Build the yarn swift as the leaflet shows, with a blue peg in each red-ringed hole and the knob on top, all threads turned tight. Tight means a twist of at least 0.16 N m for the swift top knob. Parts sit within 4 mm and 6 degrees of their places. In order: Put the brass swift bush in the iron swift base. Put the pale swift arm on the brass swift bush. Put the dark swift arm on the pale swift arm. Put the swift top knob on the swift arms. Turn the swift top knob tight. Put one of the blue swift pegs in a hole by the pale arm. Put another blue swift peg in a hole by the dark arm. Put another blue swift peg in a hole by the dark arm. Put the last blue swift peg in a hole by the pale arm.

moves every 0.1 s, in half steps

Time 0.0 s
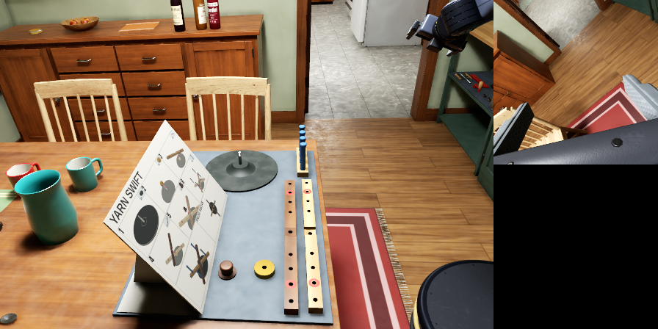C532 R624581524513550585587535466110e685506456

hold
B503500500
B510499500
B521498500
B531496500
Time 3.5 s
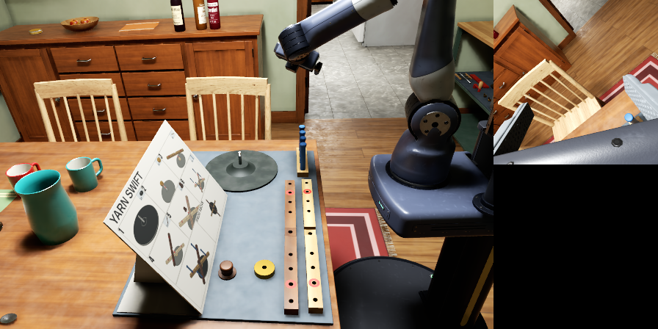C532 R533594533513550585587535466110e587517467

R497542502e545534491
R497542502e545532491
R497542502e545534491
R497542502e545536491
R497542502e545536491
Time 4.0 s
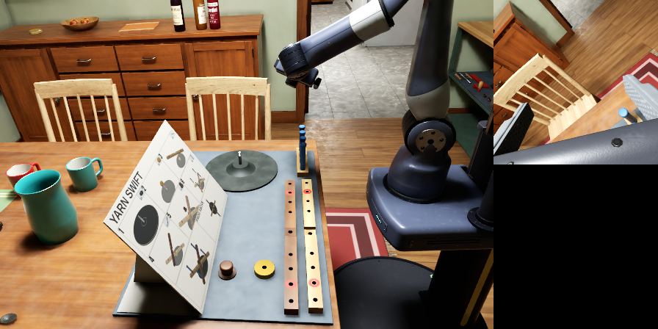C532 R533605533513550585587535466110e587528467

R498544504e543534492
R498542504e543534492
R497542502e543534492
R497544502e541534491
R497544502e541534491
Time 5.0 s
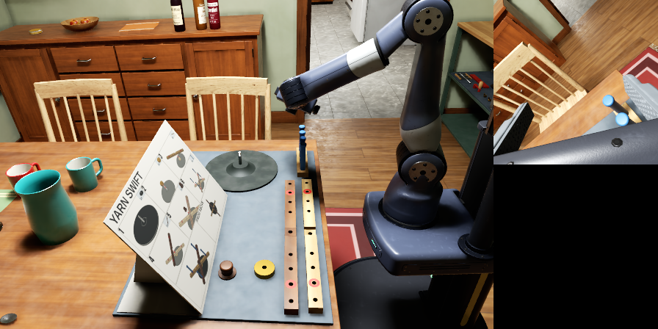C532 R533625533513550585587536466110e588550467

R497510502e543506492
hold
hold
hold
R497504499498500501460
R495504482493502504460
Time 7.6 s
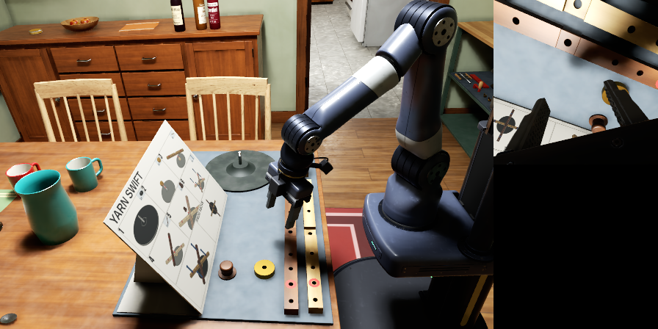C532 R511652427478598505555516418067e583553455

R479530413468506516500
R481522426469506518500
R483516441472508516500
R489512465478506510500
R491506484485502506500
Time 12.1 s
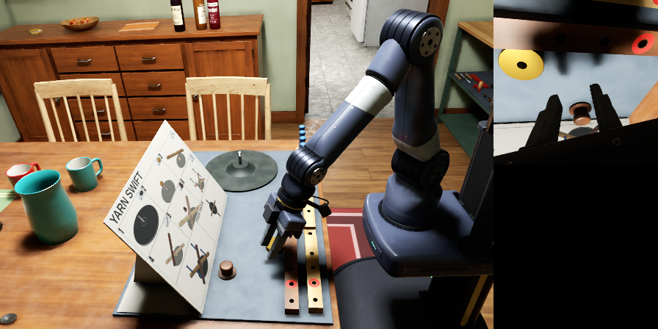C532 R502665412461591486533500405036e574556449

R532488553500536500532
R532490553500536500500
R529492551502534499500
R521494541501530497500
R513498527499524498500
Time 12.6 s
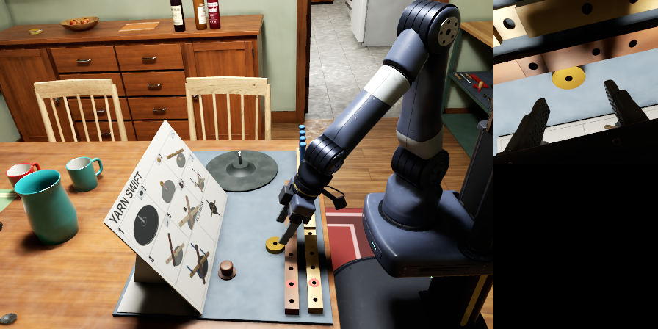C532 R512662425458591500499500400068e585553454

R506500515500516500500
hold
R497502502
hold
hold
R489522501499502498500
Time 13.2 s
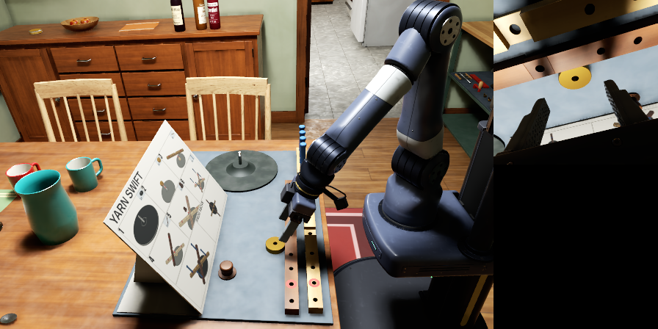C532 R512662426458591503494500400068e585552454

R480542502
R474552503
R476550502
R480544502
R483532503
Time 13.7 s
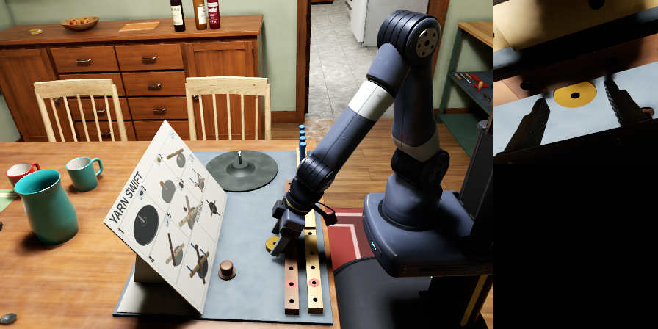C532 R507674427459591503493500400068e573556449

R489518501
hold
hold
R497502502500500500460
R497502502500500500460
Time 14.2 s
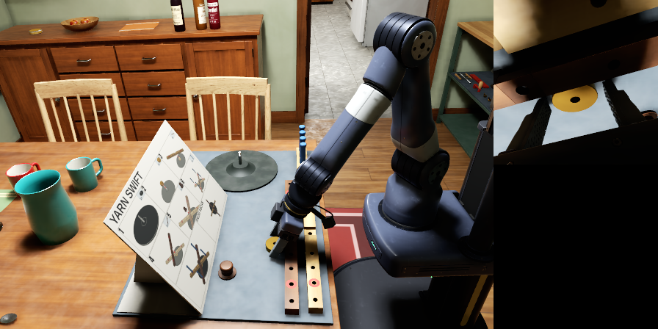C532 R506676427459591503493500400060e571557448

R497502502500500500460
R497500502500500500460
R497500502499500498460
R497500502499500498490
R497500502500500500490
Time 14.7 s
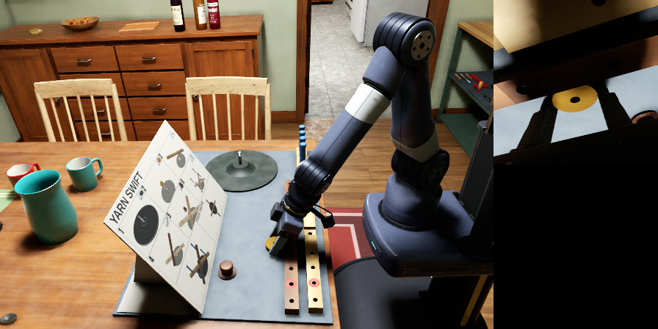C532 R506676427459591503493500400049e571557448

R497500499500500500490
hold
R497500502
hold
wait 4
R498498501
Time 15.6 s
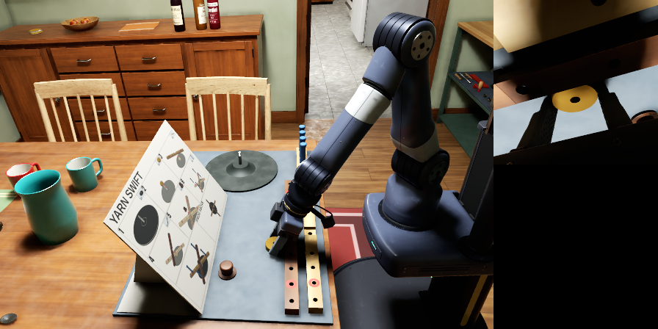C532 R506676427459591503493500400049e571557448

hold
hold
hold
R494478501
R489458501
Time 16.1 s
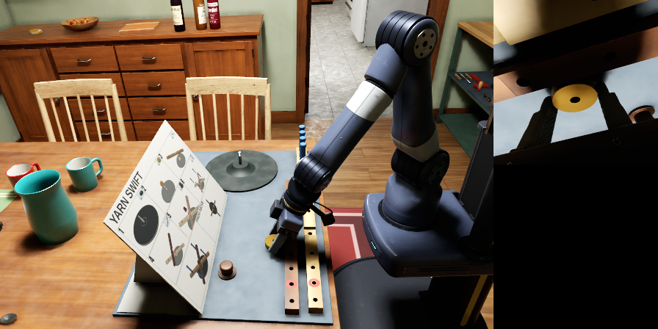C532 R506672427459591503493500400049e573557449

R488458502
R490466506
R490466515
R488462527
R481460552
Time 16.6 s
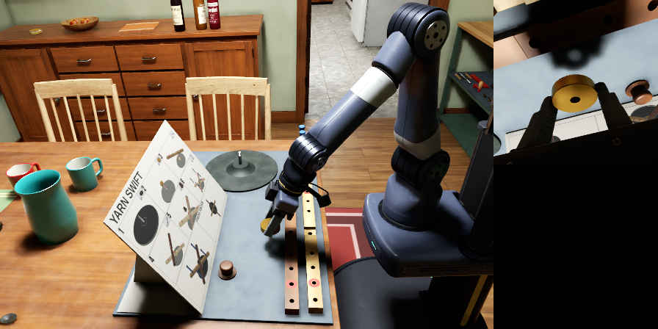C532 R503661431459591503493500400049e579554454

R475458578500502500500
R473460595
R475466602
R476474603503502501500
R476474608
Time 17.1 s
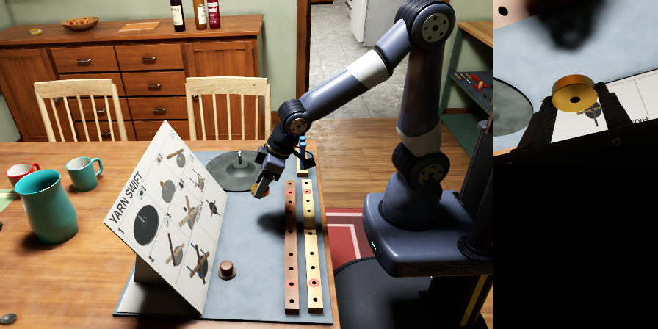C532 R497652458459591503492500400049e585552461

R475476606500502500500
R475480606500502500500
R474482609
R476484608502502499500
R476484608
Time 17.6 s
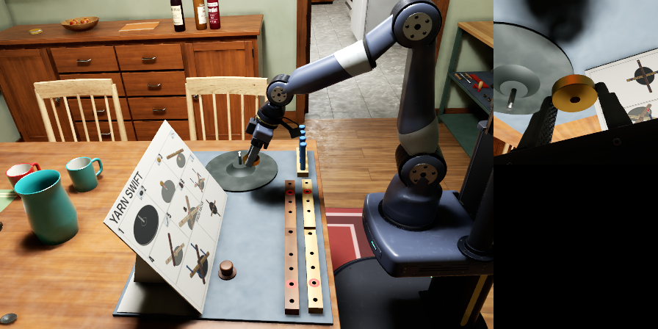C532 R492646487459591504491500400049e583553467

R474488609500502500500
R476492608501504502500
R477498602
R482506582
R485512563
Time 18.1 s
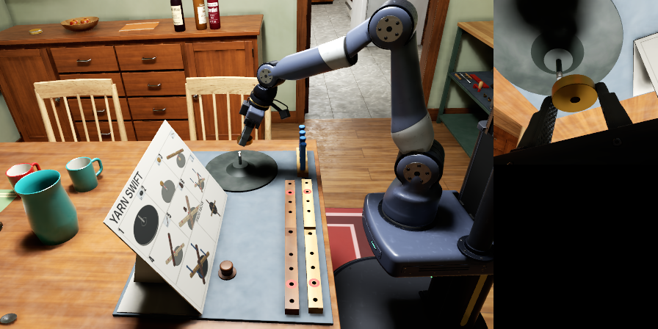C532 R487645513459591504489500401049e574556477

R490514540500502500500
R492516523
R494520515
R495522512
R498528508
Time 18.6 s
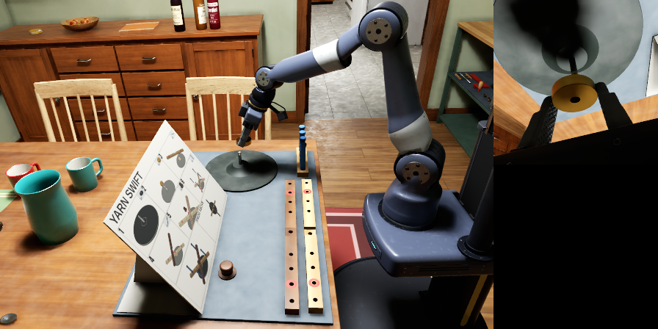C532 R486650518459591505488500401049e571558480

R498534504
R497524502
hold
hold
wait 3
R498504504
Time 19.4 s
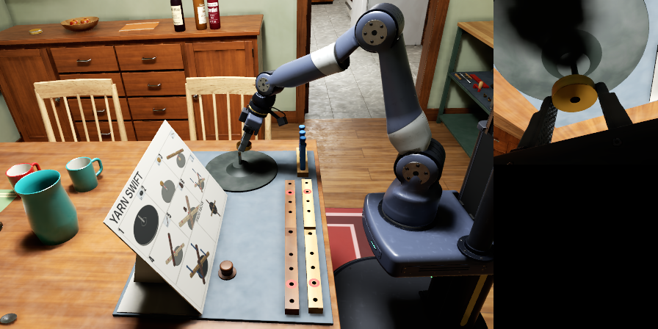C532 R486654518459591505488500401049e569559481

hold
hold
hold
R484508500
R474514499499500498500
R478518501
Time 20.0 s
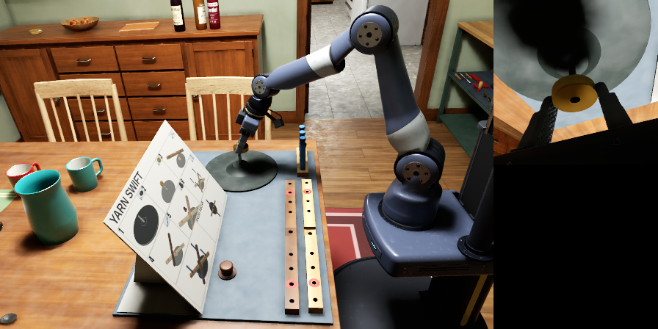C532 R483656518460591505488500401049e566560482

R488514502
R494514501
R497512502
R497512502
R498514501
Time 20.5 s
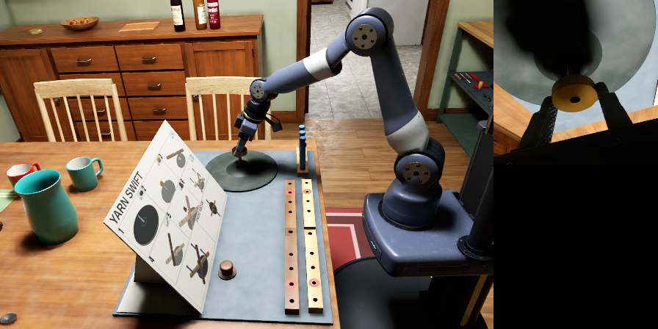C532 R482659518459591505488500401049e564561483

R498510501
hold
hold
R499518503
R499534503
R499540503
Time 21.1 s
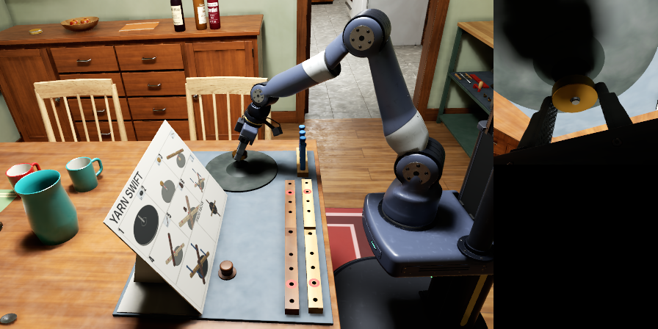C532 R482663518459591505488500401049e562563484

R498536501
R498528501
R497518502
R498510504
hold
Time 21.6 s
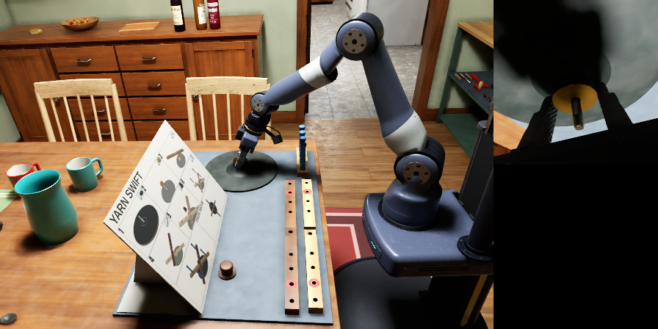C532 R482669518459591504488500401048e559564486

R498502501
hold
hold
hold
R497502502502500499515
hold
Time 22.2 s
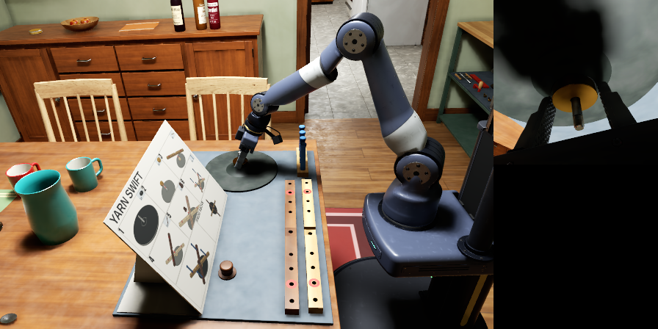C532 R482669518460591505488500401053e559564486

hold
hold
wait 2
R507482501
R518460499499500498481
R522448499498498501500
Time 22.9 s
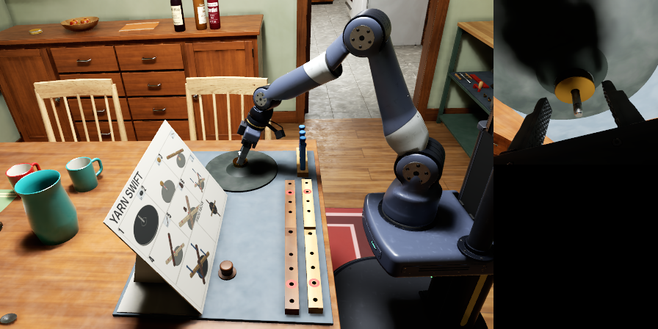C532 R485663517460591505488500401059e563562484

R520454498498494501500
R513468495499492498500
R508484493499492498500
R509488488500486500500
R515486478500480500500
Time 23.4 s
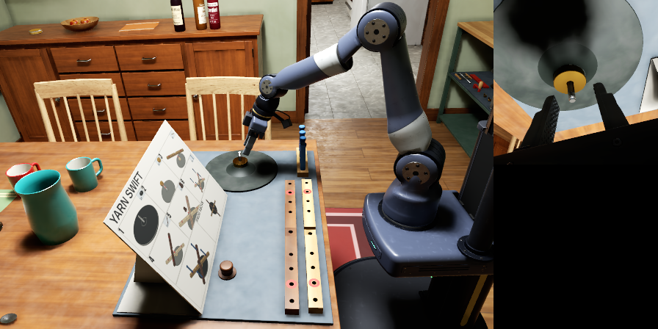C532 R489656515459591501497500400044e570558481

R524486461500472500500
R531492446500466500500
R534496435499464498500
R536500429499462498500
R537506427499462498500
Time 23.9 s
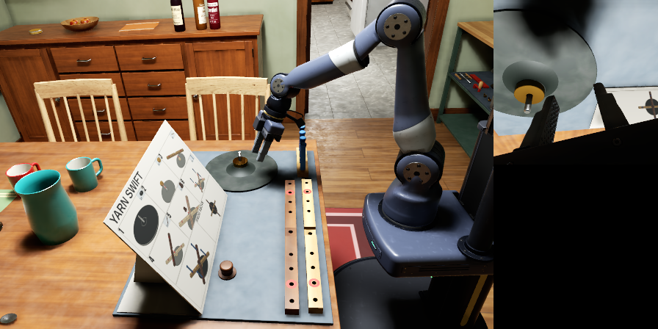C532 R499653497462591488531500405044e578554475

R538508421500462500500
R535510420500464500500
R537510419499464498500
R539512418497462499500
R539512418497462499500
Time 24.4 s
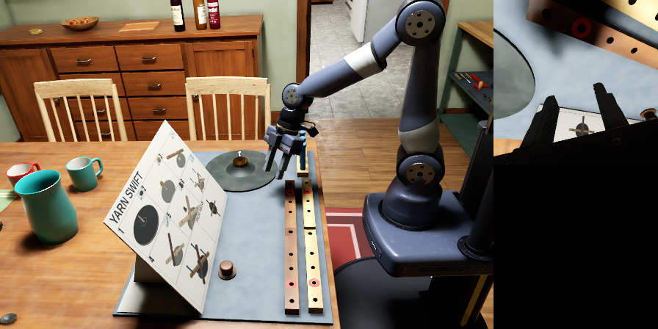C532 R510655474468591475562500422044e586552469

R540512416499462498500
R540514416499462498500
R538514421499464498500
R537514424500464500500
R536512422498462501500
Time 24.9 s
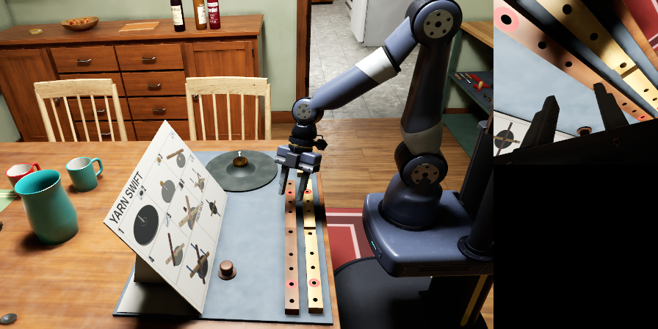C532 R521659451479592466586500448044e591551465

R536512425497462499500
R532512434499462498500
R529512438499462498500
R526510449497464499500
R520508461498468501500
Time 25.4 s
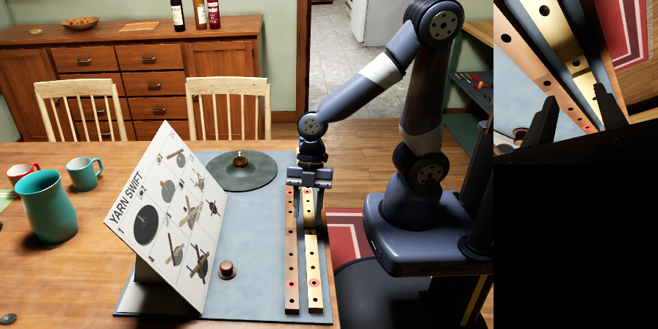C532 R529661434492591460598500481044e590551462

R511506478500476500500
R503502489499484498500
hold
R498502501500498500500
hold
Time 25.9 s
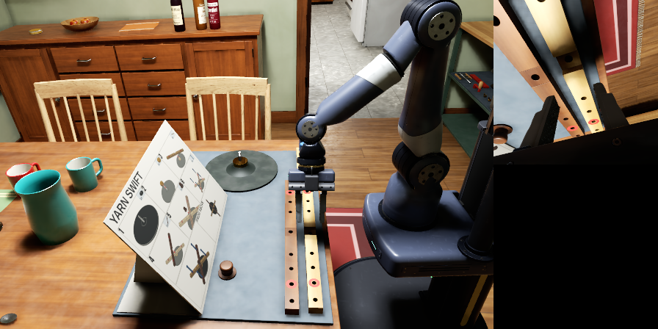C532 R531661432497592460600500491044e588552462

hold
R498524492500498500500
R498544485
R497550483
R497548483498498501500
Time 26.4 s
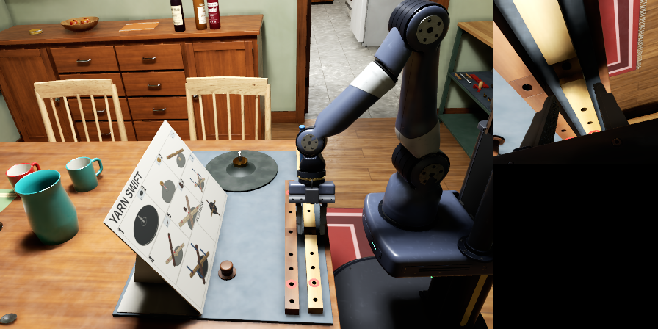C532 R531668429497592460600500492044e582553460

R498542485
R496534489
R496518493
R497506499
hold
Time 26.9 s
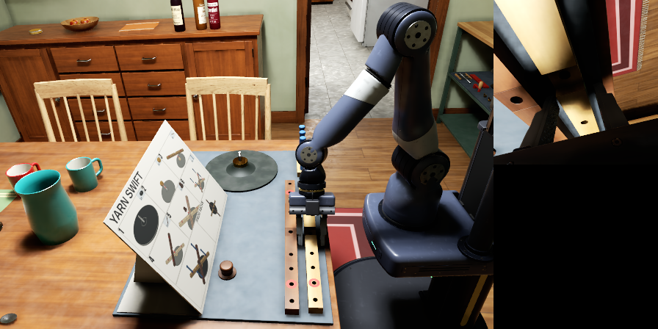C532 R531675426497591459600500493044e575555459

R497502502499500498460
R498502501499500498460
R498502501500500500460
hold
hold
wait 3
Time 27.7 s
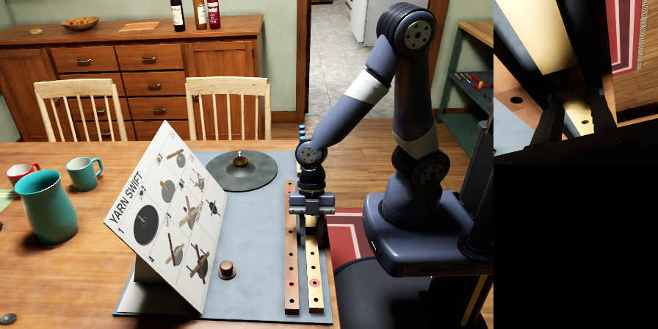C532 R531675426497591459600500493029e575555459

R497478502500502500500
R494450506500506500500
R486430524500518500500
R478420547500528500500
R474424568500532500500
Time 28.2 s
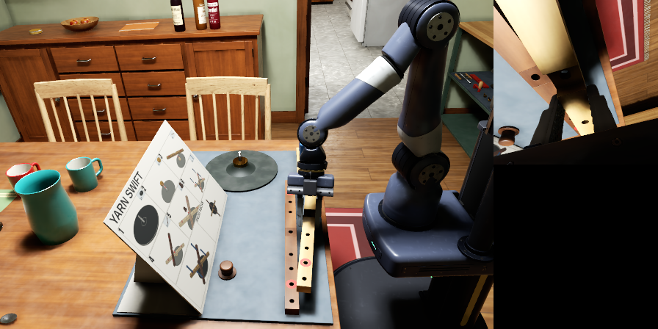C532 R529663429493591460599500483029e589551462

R473436582501532497500
R472446592501532497500
R470452597500530500500
R470458602501528502500
R469462605502528499500
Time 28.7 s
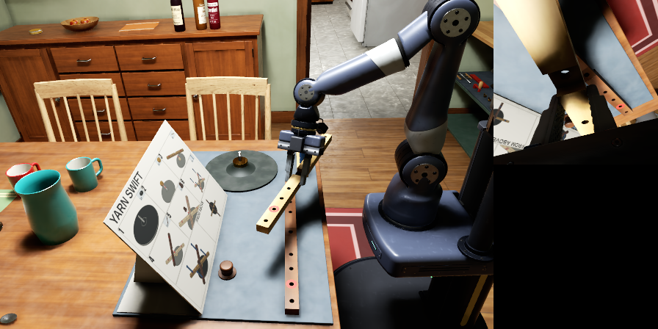C532 R522645456481591464588500453029e599551464

R468468606502528499500
R468474606502526499500
R464478607500526500500
R463482606500524500500
R461484609502524499500
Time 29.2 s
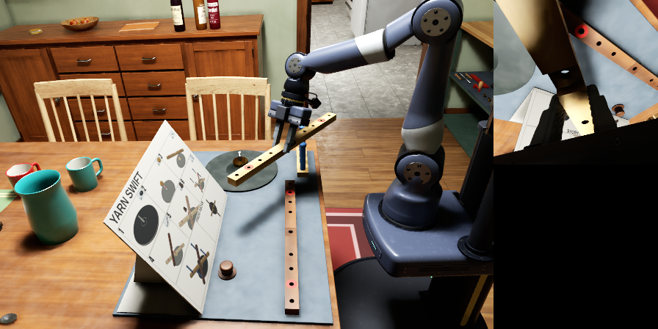C532 R514637484473591469573499432029e593551468

R458488609502524499500
R452494605500524500500
R446498604500524500500
R437506595503518501500
R427516582503512501500
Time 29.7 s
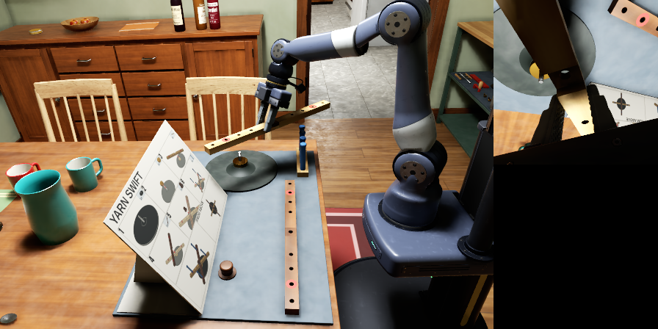C532 R502635512467591476557499418029e579555480

R413530554500506500500
R407542523
R421546494
R440542479
R465532478
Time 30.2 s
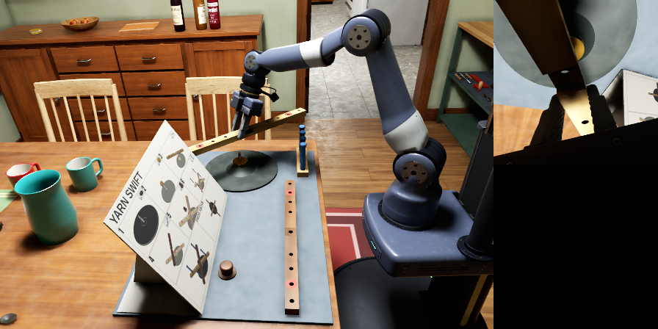C532 R482645517467592477555499417029e563563489

R480524486
R489522493
R490526494
R492528498
R497528502
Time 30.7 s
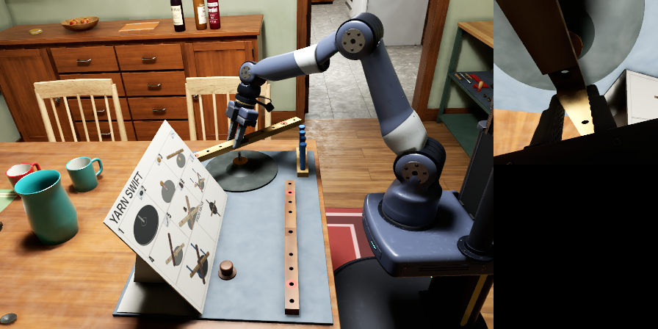C532 R478651514466591477555500417029e559565489

R499520503
hold
hold
hold
R486510496
R479518491
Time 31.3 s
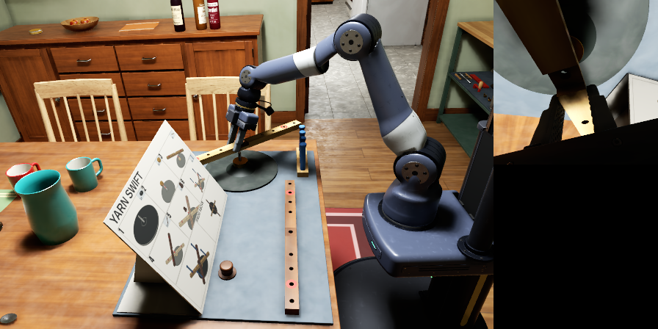C532 R478654514466591477555500417029e558566489

R483522494
R493518499
R497516502
R497516502
hold
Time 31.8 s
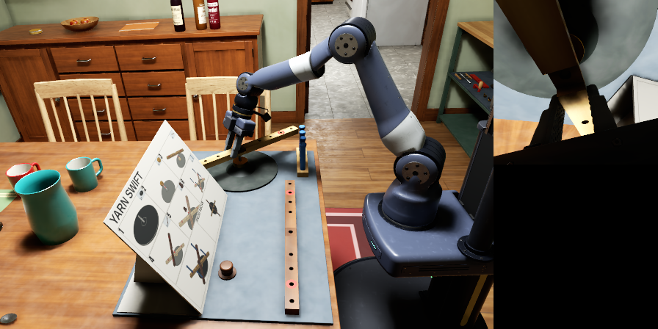C532 R476659512466591477555500417029e556568490

R498504504
hold
hold
R498518504
R498534505
R498534505
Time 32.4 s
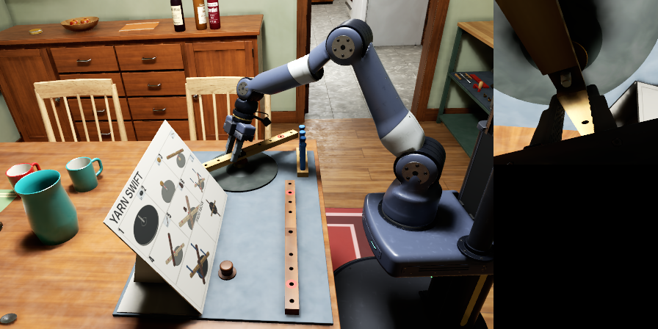C532 R476663513466591477555500417030e554569491

R500524504
R500512504502502499500
hold
hold
R500504504499500498513
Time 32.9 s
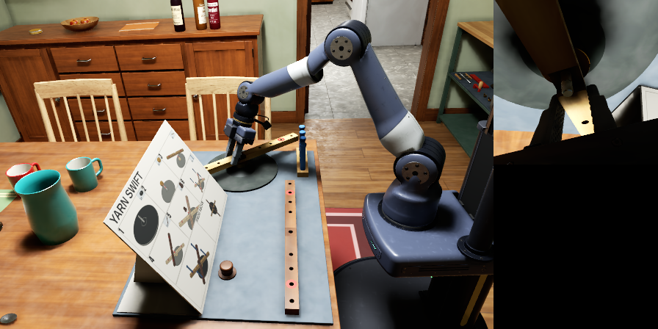C532 R476665513466591478555500416029e554570491

hold
hold
R498502501
hold
hold
hold
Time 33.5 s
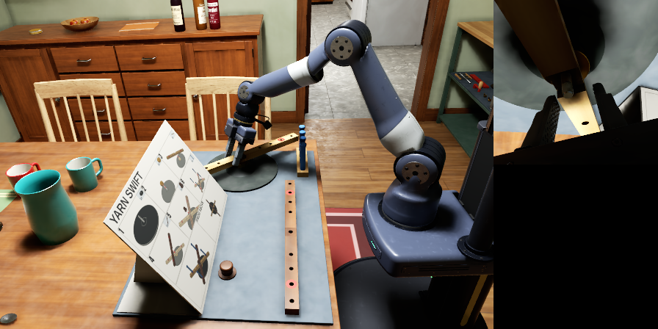C532 R476665513466591477555500416042e554570491

R504482507
R511462512500498500503
R514458513
R513464511500496500500
R510474506500494500500
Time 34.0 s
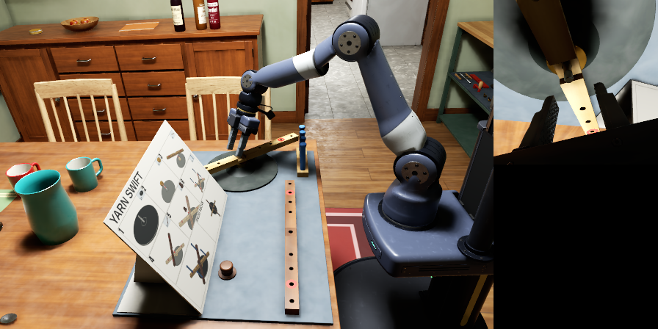C532 R480656515466591477556500417045e558566490

R508484498500494500500
R509490492499492498500
R511492487499490498500
R519492469500486500500
R529492445500480500500
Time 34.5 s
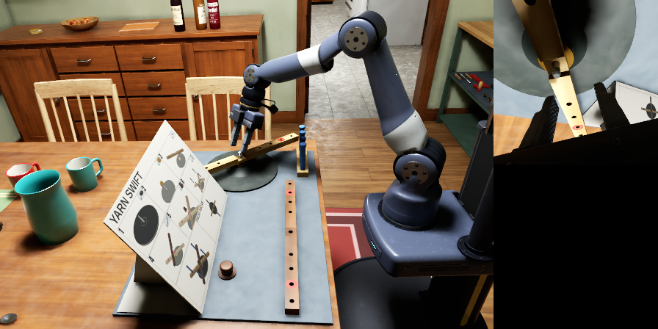C532 R484652510469591474563500423045e562563487

R538496426500476500500
R540504413500474500500
R541510406499472498500
R540514408499474498500
R540516408497476499500
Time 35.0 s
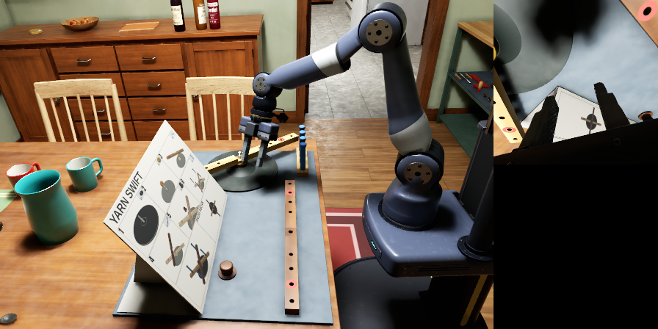C532 R494652489475592468579500438045e570557477

R541516406497476499500
R539516407500476500500
R538516405500476500500
R538518405499476498500
R537518408499476498500
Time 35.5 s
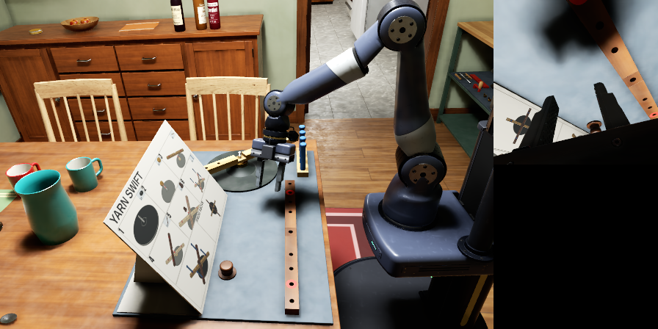C532 R506657459484591463592500460045e576554468

R538518405498474501500
R537518408497472499500
R535516416499472498500
R530514428500474500500
R519510452498478501500
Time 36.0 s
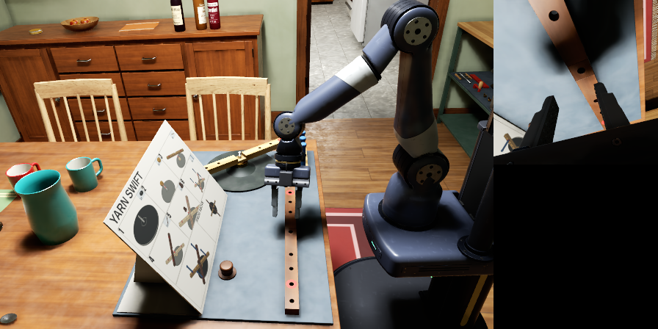C532 R515661437493592460598500482045e578554462

R508506477497484499500
R501502493
hold
hold
hold
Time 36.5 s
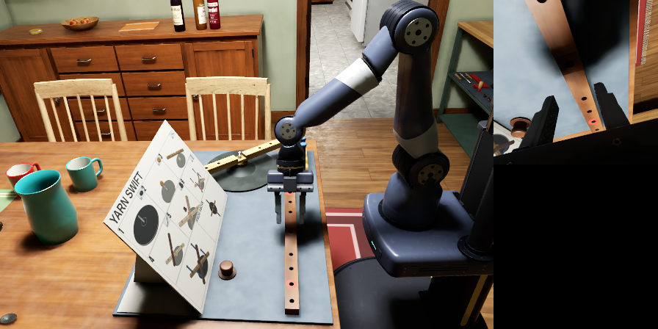C532 R518661431497591459600500491045e577554461

R499524494500498500500
R498544485
R496550481500498500500
R496546481
R497542483
